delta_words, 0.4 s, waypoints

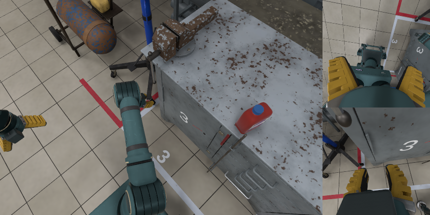R -135 1124 585, 54 69 49, 67 0 -74, 41. L -478 641 214, 0 100 0, 75 0 67, 87. Camera 1772, -4 90 43, 100 5 0

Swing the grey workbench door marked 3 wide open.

R right 59 down 63 away 79 tipaway 7 tipright 7 close 1 L right 0 open 1
